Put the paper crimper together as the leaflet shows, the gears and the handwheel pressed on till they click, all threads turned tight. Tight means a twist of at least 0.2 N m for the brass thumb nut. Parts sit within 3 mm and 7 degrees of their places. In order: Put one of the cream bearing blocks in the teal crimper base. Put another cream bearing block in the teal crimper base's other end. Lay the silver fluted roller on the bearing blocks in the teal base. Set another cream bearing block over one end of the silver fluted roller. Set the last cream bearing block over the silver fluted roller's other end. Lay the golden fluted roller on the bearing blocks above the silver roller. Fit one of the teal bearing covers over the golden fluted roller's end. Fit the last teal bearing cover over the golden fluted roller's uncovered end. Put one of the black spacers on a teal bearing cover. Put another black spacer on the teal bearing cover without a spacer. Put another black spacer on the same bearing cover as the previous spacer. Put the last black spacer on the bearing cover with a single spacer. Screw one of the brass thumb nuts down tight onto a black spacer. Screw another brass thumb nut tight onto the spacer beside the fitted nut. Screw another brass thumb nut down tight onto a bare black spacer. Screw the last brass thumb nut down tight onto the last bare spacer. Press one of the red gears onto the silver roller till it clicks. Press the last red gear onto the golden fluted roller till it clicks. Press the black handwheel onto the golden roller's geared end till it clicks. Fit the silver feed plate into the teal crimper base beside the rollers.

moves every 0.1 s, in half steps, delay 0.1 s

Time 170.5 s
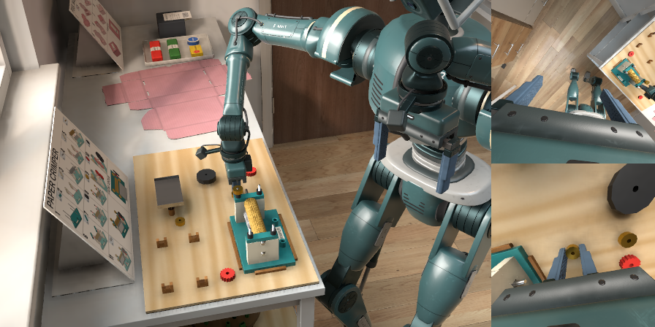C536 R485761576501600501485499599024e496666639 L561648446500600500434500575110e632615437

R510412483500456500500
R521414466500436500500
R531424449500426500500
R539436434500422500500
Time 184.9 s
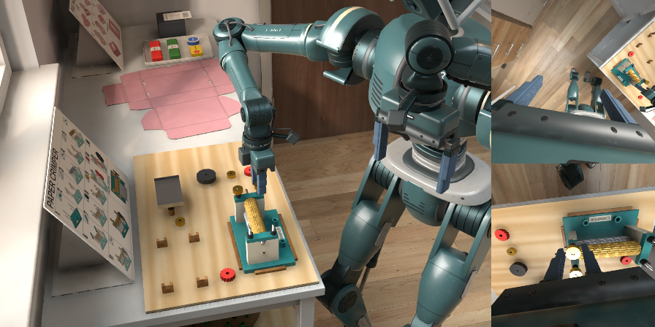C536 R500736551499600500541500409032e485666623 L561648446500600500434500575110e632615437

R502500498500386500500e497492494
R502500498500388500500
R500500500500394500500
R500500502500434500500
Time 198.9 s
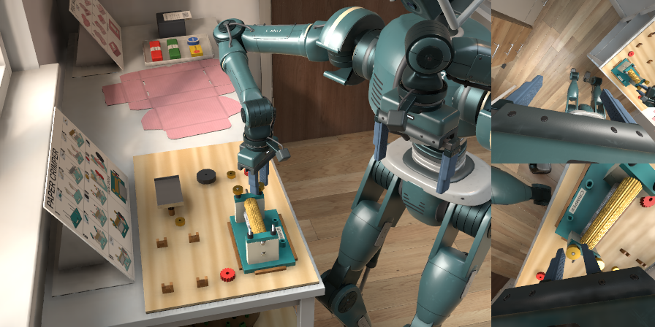C536 R500736551499600501452500412032e485667623 L561648446500600500434500575110e632615437

R500500498500386500500
R500500500500388500500
R500500500500388500500
R500500500500386500500e500494498
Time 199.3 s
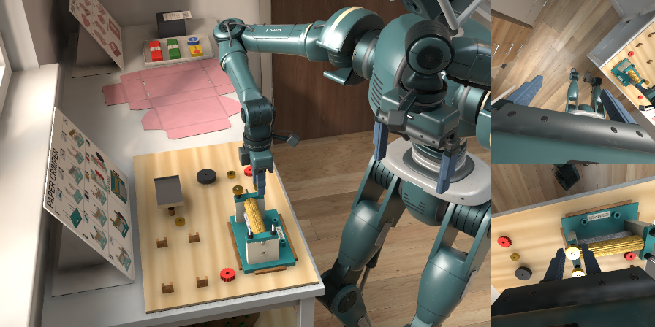C536 R500736551499600500522500402032e485667623 L561648446500600500434500575110e632615437

R502500498500388500500
R500500498500388500500
R502500500500386500500
R500500500500394500500e498492496
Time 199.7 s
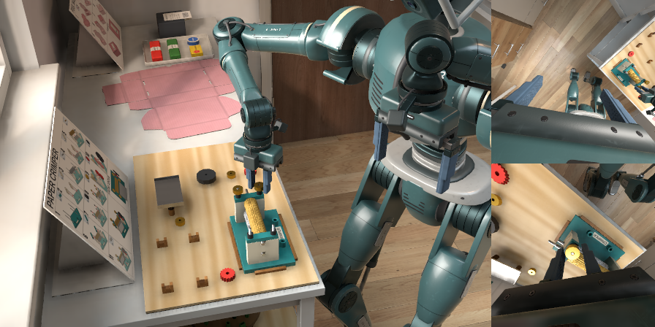C536 R500736550500600499591500459032e485666623 L561648446500600500434500575110e632615437

R500500500500434500500
R500500498500474502500
hold
hold
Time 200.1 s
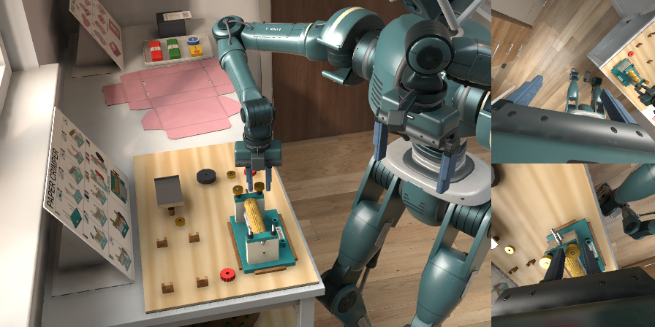C536 R500736550500600499600500498032e485665622 L561648446500600500434500575110e632615437

R500500502500502500481
R498500502500508500500
R498500500500546500500
R500500500500588498500
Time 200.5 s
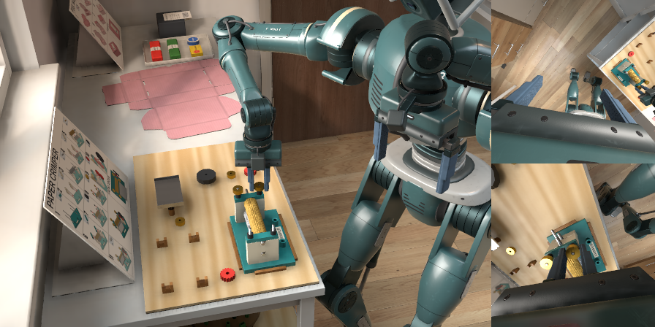C536 R500736550500600499600500493025e485665622 L561648446500600500434500575110e632615437

R500500500500610498500
R500500502500612500500
R500500502500612500500
R500500502500612500500e500500498
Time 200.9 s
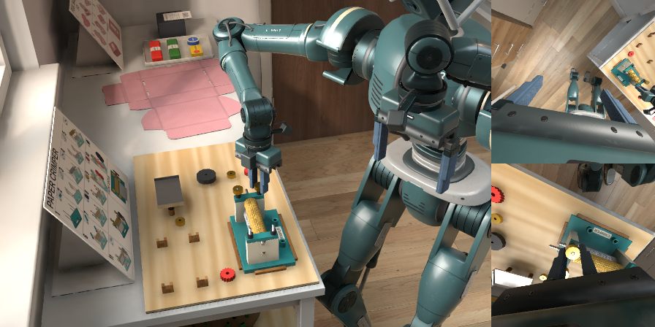C536 R500736550499600500566500425024e485666623 L561648446500600500434500575110e632615437

R500500502500612500500
R500500502500612500500
R502500502500612500500
R502500502500614500500
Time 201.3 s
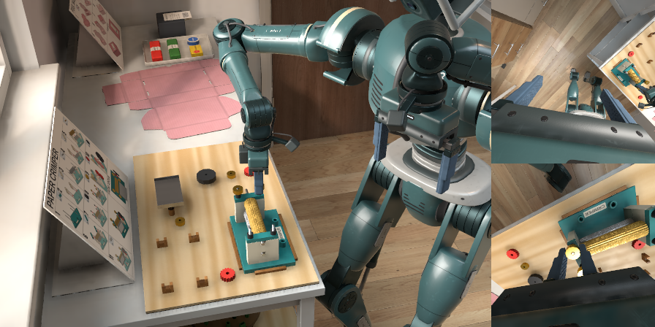C536 R500736551499600500490500401024e485667623 L561648446500600500434500575110e632615437

R502500502500614500500
R502500500500612500500e500502500
R502500500500612500500
R502500500500614500500
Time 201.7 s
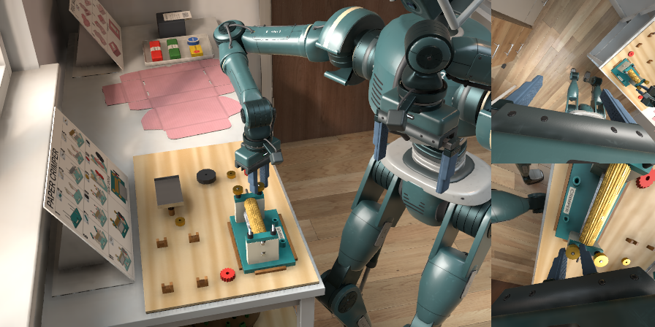C536 R500736551499600501420500440024e486668623 L561648446500600500434500575110e632615437

R502500500500614500500
R502500500498612500500e502502502
R502500500498614500500
R502500500500612500500
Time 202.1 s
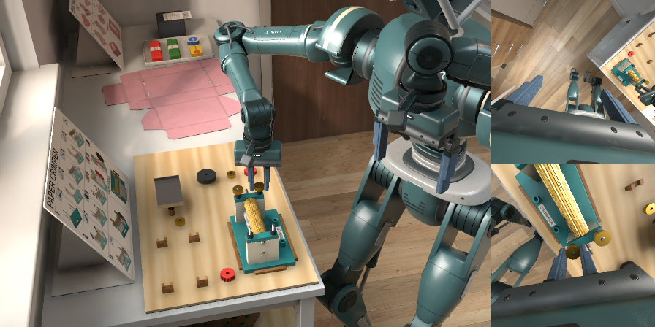C536 R500736551500600501402500518024e486669623 L561648446500600500434500575110e632615437

R502500498500612500500
R502500498500612500500e500502498
R502500498500614500500
R502500498500614500500
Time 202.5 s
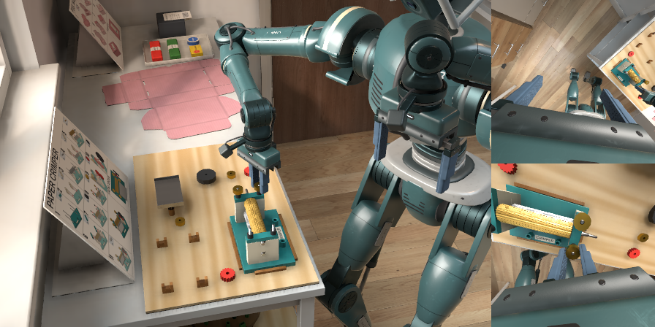C536 R500736551500600501446500584024e486670623 L561648446500600500434500575110e632615437

R502500498500614500500
R502500498500612500500
R502500498500614500500e500502498
R500500498500614500500
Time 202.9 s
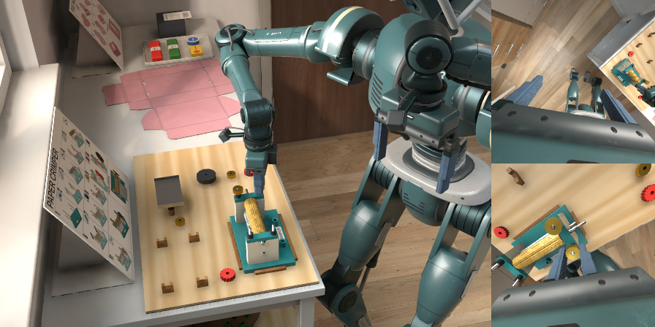C536 R500736551501600500525500597024e487671624 L561648446500600500434500575110e632615437

R500500498500612500500
R500500498500606500500
R500500500500568500500
R500500500500528500500
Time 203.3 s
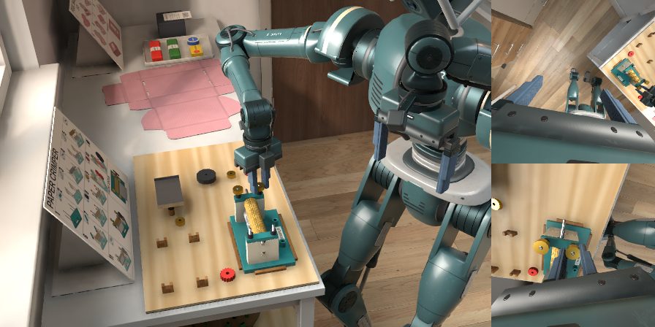C536 R500736550500600500585500553024e487672624 L561648446500600500434500575110e632615437

hold
hold
R500500500500502500510
R500500500500502500508
hold
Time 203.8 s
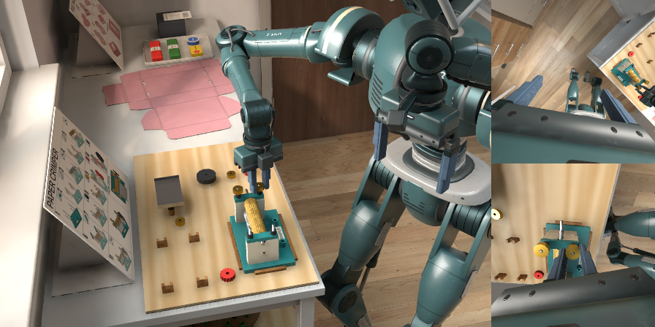C536 R500736550500600500587500549024e487672624 L561648446500600500434500575110e632615437

hold
R500500500500494500500
R500500500500460500500
R500500500500426500500e496488500
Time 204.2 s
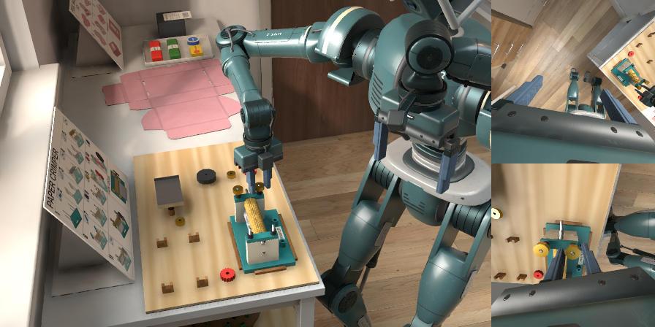C536 R500736550500600500585500552032e487672624 L561648446500600500434500575110e632615437

R500500500500408500500
R500500500500406500500
R502500502500404500500
R502500502500412500500
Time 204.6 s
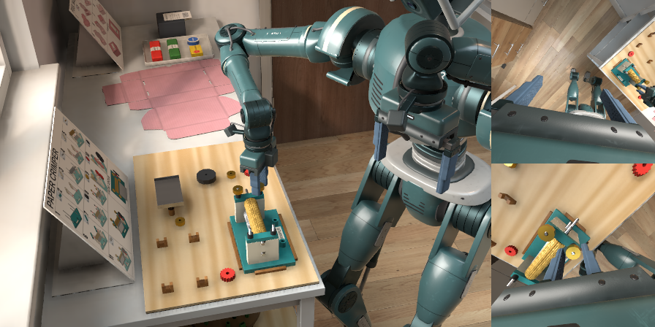C536 R500737550501600500536500593032e486671623 L561648446500600500434500575110e632615437

R500500500500442500500
hold
hold
hold
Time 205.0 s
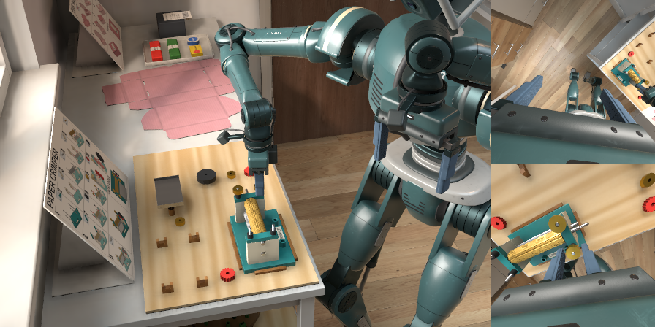C536 R500737550501600500502500600032e486671623 L561648446500600500434500575110e632615437

R500500500500500500481
hold
hold
hold
R500500500498508500500
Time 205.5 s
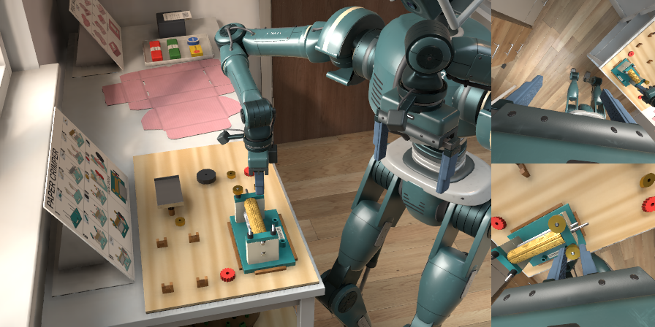C536 R500737551501600501502499600025e486671623 L561648446500600500434500575110e632615437

R500500500498520500500
R500500500500522500500
hold
hold
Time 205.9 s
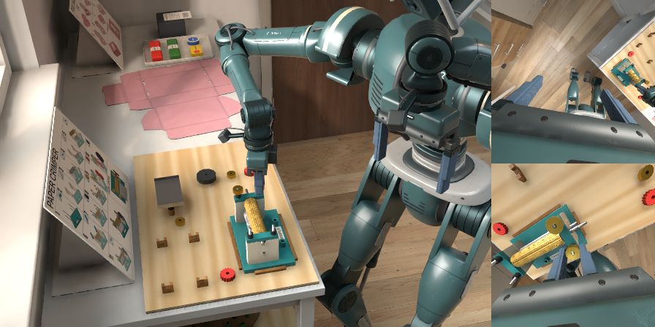C536 R500737551501600500511500599024e486671624 L561648446500600500434500575110e632615437

hold
R500500500500502500512
hold
hold
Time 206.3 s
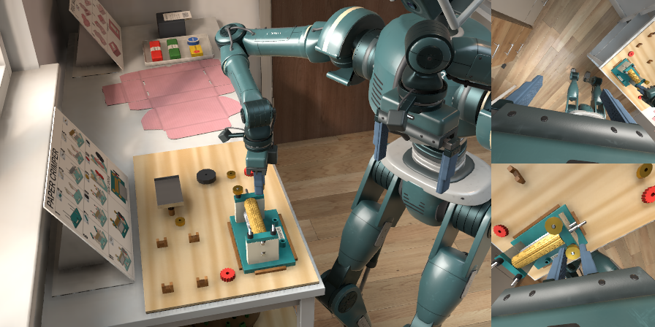C536 R500737551500600500513500599030e486671624 L561648446500600500434500575110e632615437

hold
hold
hold
R496478500500496500500
R488458499500486500504
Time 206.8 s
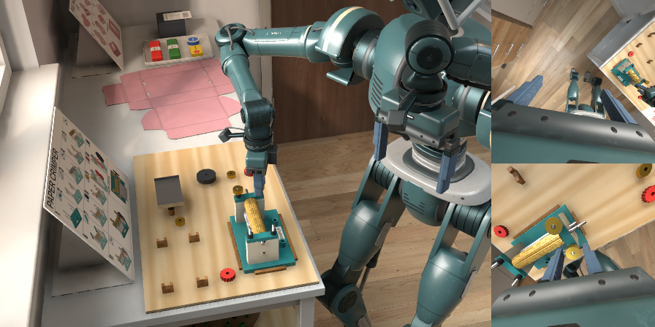C536 R500737551500600500514500599036e486671624 L561648446500600500434500575110e632615437

R462452500500464500500
R434462501500442500500
R414478501500430500500
R407496500500426500500
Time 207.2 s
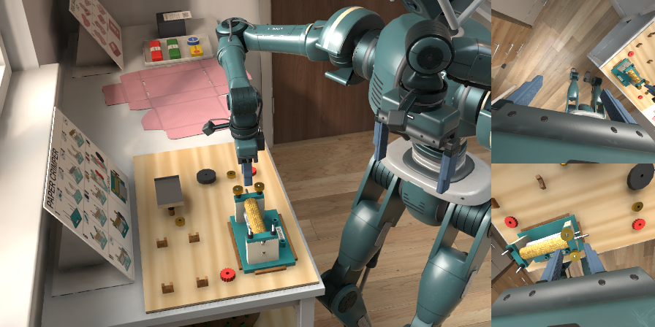C536 R490727550501600500483500599040e487667625 L561648446500600500434500575110e632615437

R403510500500426500500
R407516500500428500500
R408524502500426500500e490500481
R412530501500426502500
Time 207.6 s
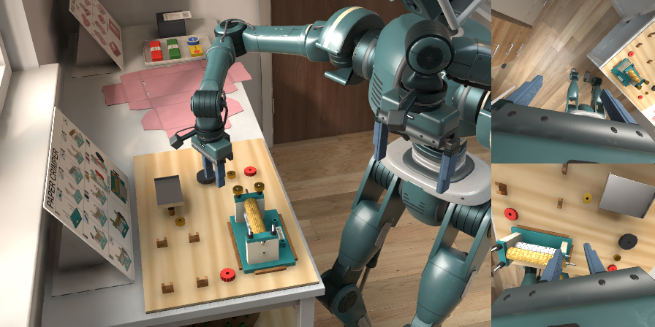C536 R471729550501600501435500576040e486667624 L561648446500600500434500575110e632615437

R415542499498426502500
R422554500500426502500
R436566501500428502500
R454572501500434502500
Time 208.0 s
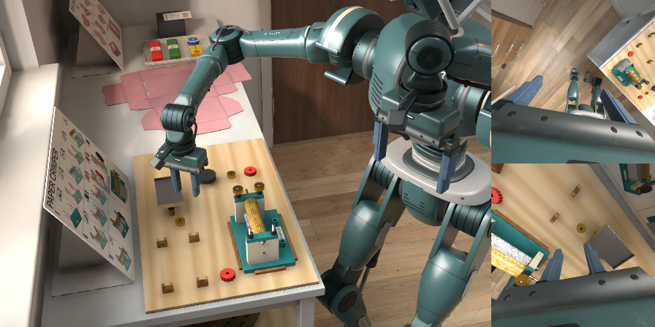C536 R453739550501600501405500532040e483669618 L561648446500600500434500575110e632615437

R474564501500448502500
R488550499498464502500
R496532500498482500500
R498518500
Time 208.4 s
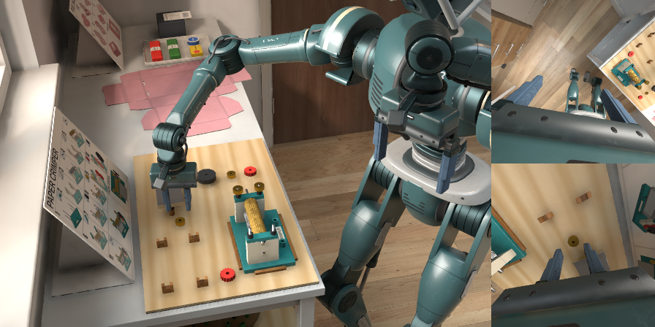C536 R448750550500600501400500501040e483674613 L561648446500600500434500575110e632615437

hold
hold
hold
hold
R502520500
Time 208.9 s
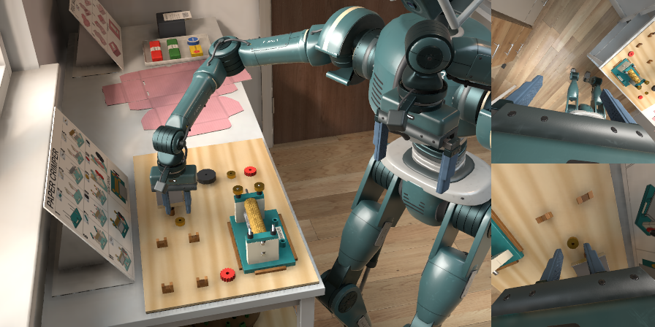C536 R448752550500600501400500499040e483675613 L561648446500600500434500575110e632615437

R502540500
R502548500502500500500
R500540500
R500526500
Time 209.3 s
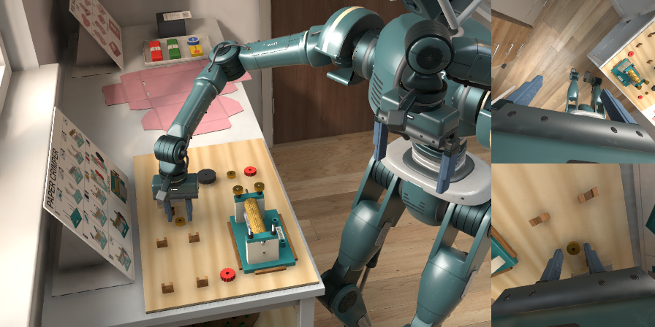C536 R448759550501600501400501499040e483677611 L561648446500600500434500575110e632615437

R500512500
hold
R500500500
R500500500500500500473
hold
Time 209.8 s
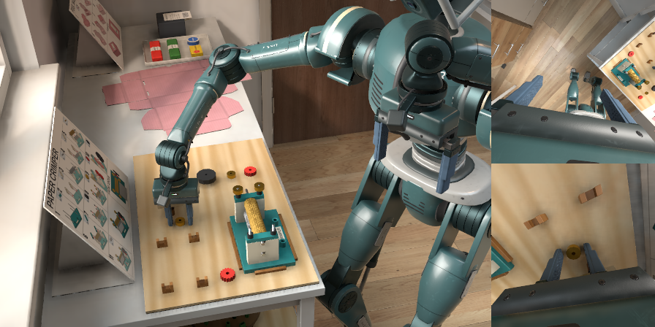C536 R448762550500600502400500499040e483679610 L561648446500600500434500575110e632615437

hold
hold
R500500500
hold
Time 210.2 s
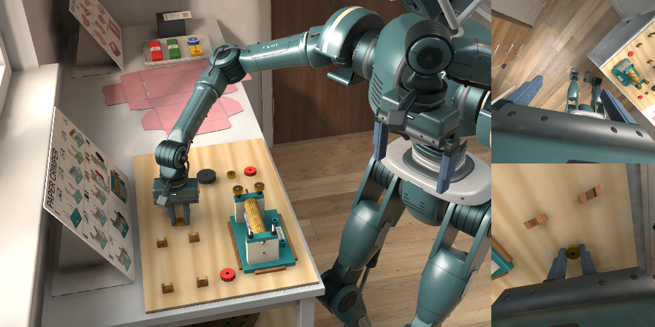C536 R448762550500600502400500499024e483679610 L561648446500600500434500575110e632615437

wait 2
R509478493500492500500
R522456482500480500500
R542440461500456502500
R562436443500434500500e491476491
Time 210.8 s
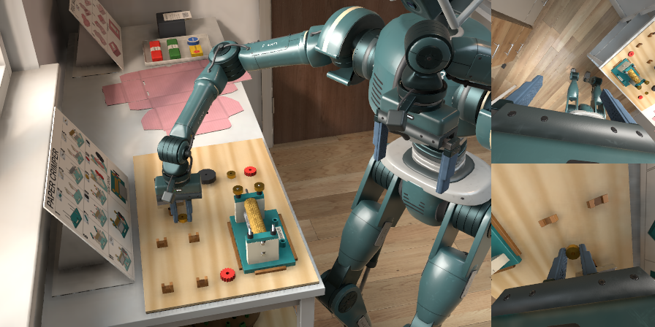C536 R452757548500600502401500489024e483677611 L561648446500600500434500575110e632615437

R574438434500424500500e488478477
R577442432500424498500
R577446432500424498500
R579446427500422500500
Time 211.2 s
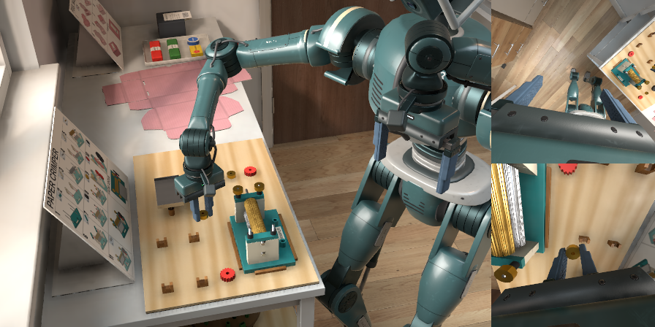C536 R467744534499600501421500439024e480673607 L561648446500600500434500575110e632615437

R581448427500422500500
R579450429500424500500
R575458432500428498500
R570468438500436498500
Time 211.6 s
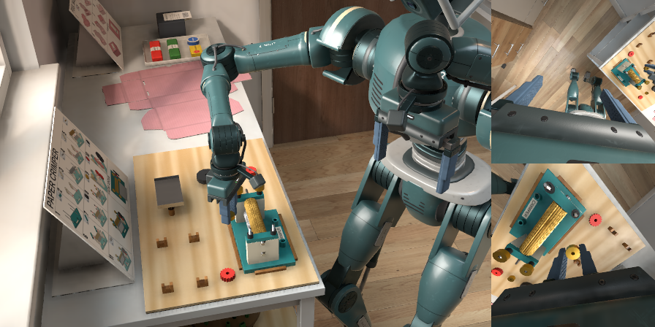C536 R484733519498600500466500406024e478671595 L561648446500600500434500575110e632615437

R552486454500458500500
R530502475500480500500
R513506489
hold
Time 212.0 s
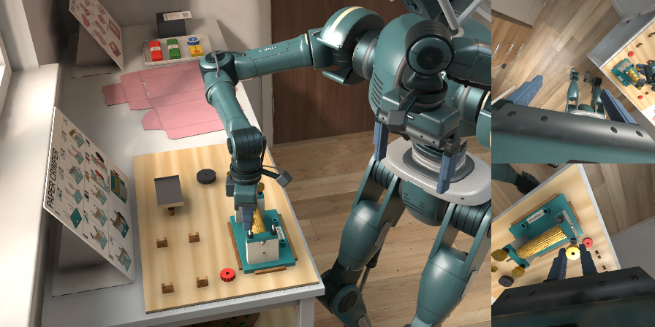C536 R493730511499600500492500400024e478671584 L561648446500600500434500575110e632615437

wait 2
R500502500
R500508500
R500512500
R500512500
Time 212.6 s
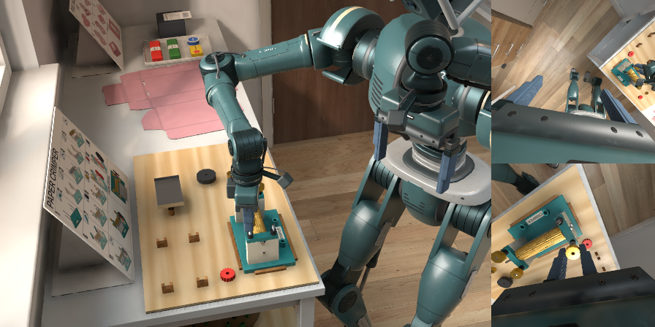C536 R494731511499600500493500400024e478672584 L561648446500600500434500575110e632615437

R500510500
R500512500
R500512500
R500512500
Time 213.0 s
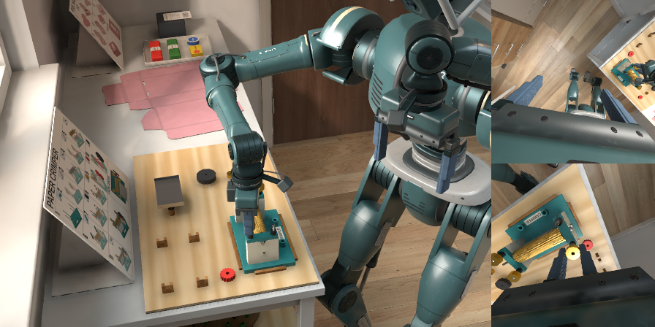C536 R494734511499600500493500400024e478673584 L561648446500600500434500575110e632615437

R500508500
hold
hold
R500502500500546500500
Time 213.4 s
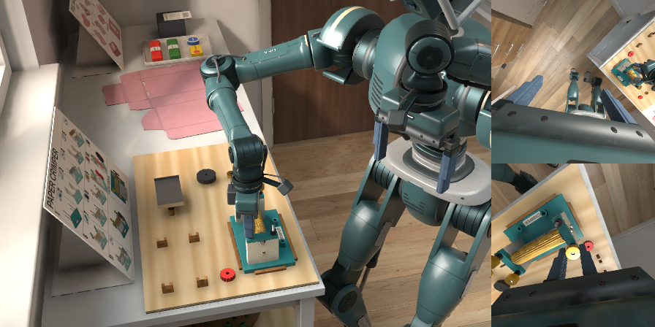C536 R494736511499600500493500400024e478673584 L561648446500600500434500575110e632615437

R500502500500590500500
R500502500500610500500e500504502
R500502500500612500500
R500502500500612500500
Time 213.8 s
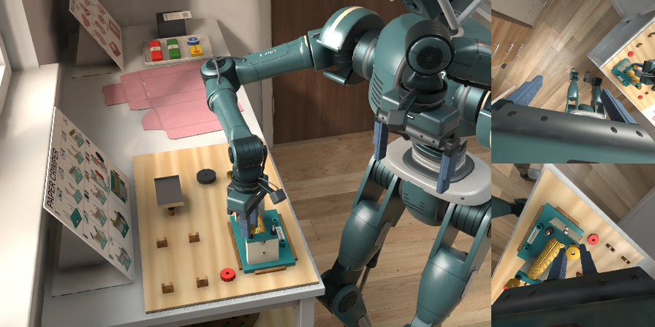C536 R494736511499600501444500417024e479674584 L561648446500600500434500575110e632615437

R500502500500614500500
R500502500500614500500
R500502500500612500500
R500502500500614500500
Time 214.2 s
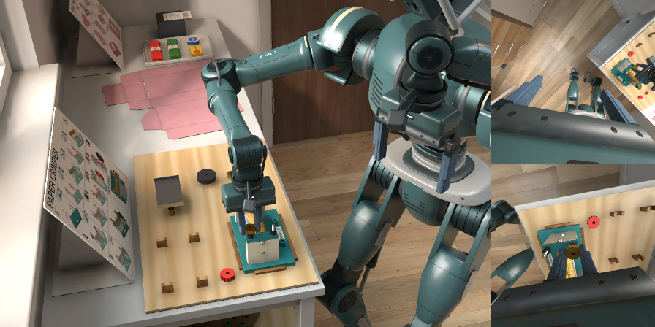C536 R494736511500600501401500484024e479677584 L561648446500600500434500575110e632615437

R500502500500612500500
R500502500500612500500
R500502500500612500500
R500502500500614500500
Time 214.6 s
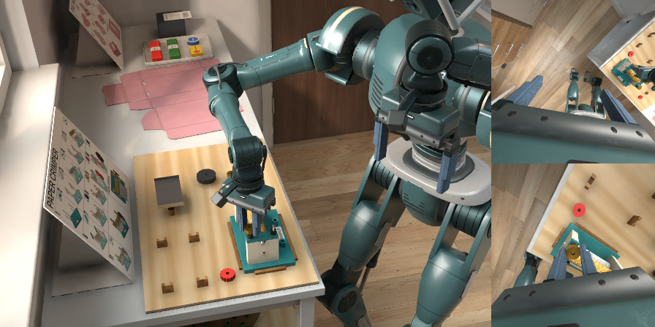C536 R494736511500600501421500561024e480680584 L561648446500600500434500575110e632615437

R500502500500612500500
R498502500500612500500
R498502500500612500500
R498502500500612500500e504510502
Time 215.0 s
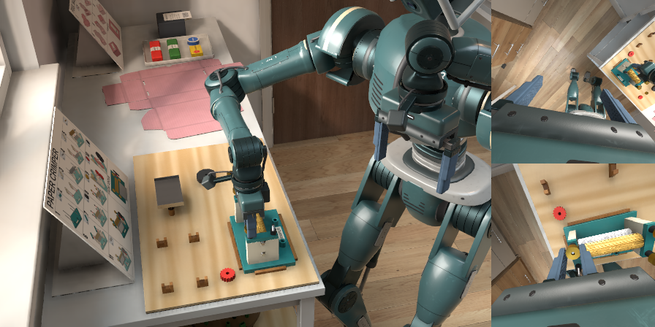C536 R494736511501600500491500600024e481683585 L561648446500600500434500575110e632615437

R498502500500612500500
R498502500500612500500
R498502500500606500500
R498502500500568500500
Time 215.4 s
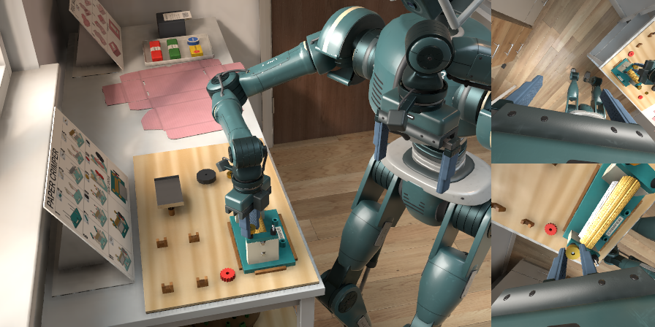C536 R494736511500600500566500575024e482686585 L561648446500600500434500575110e632615437

R498502500500526500500
hold
hold
R498502500500500500510
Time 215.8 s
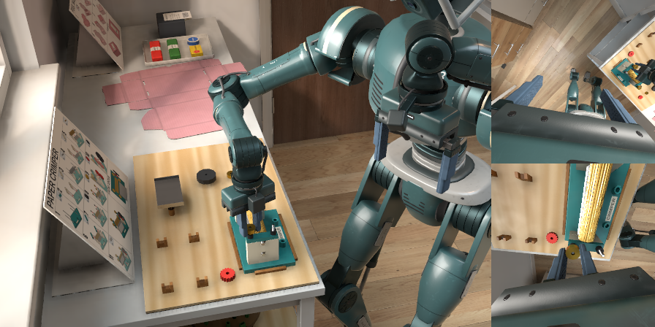C536 R494736510500600500586500551024e483688585 L561648446500600500434500575110e632615437

R500502500500500500508
hold
R502500500500498500500
R500500500500490500500
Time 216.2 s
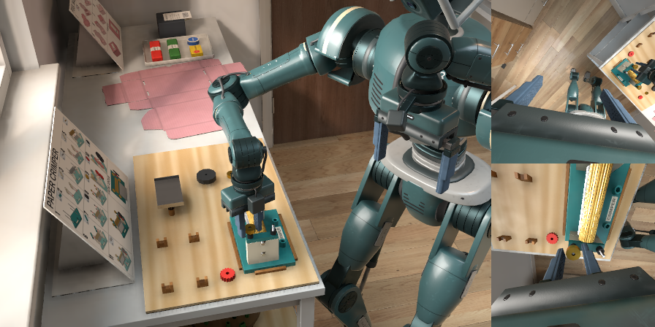C536 R494736511500600500586500551032e483688585 L561648446500600500434500575110e632615437

R500500500500454500500
R500498500500416500500
R500498500500394500500
R500500502500390500500
